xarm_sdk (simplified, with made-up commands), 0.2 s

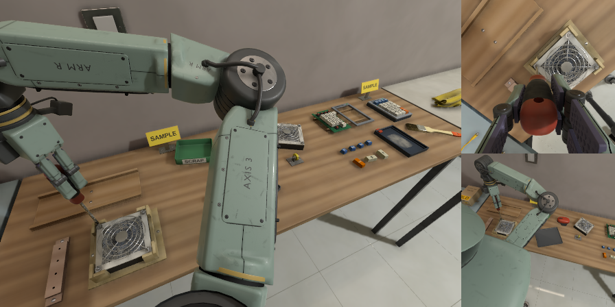R 589 187 210, 0 0 -100, -67 -74 0, 31. Base. Head -20 44. Camera 233 -28 539, 68 -25 -70, -34 -94 0
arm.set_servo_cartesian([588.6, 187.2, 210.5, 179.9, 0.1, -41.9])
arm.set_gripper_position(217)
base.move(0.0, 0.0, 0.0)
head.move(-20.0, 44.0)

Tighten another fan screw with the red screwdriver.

arm.set_servo_cartesian([590.5, 188.3, 210.9, 179.9, 0.1, -14.5])
arm.set_gripper_position(153)
base.move(-0.3, 0.1, 0.0)
